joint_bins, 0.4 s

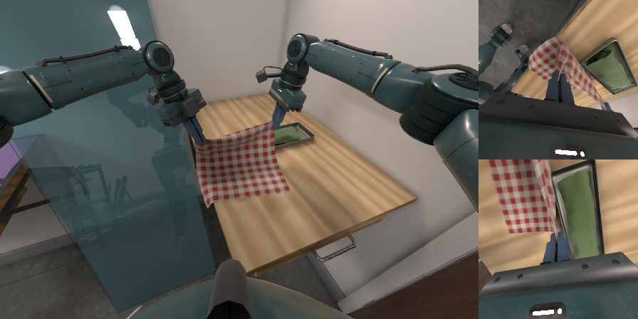R joints 96 19 -92 49 105 -89 -76, 612 -133 943, -2 21 -98, 96 28 4, 2. L joints 98 28 -94 72 115 -83 92, 540 91 947, -10 -33 -94, 76 -63 15, 4. Torso joints 316. Base. Head -2 42. Camera 113 -3 1250, 74 -3 -67, -4 -100 0

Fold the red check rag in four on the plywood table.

126 174 127 216 107 168 178 7 137 146 117 189 90 158 140 14 129 128 128 128 128 128
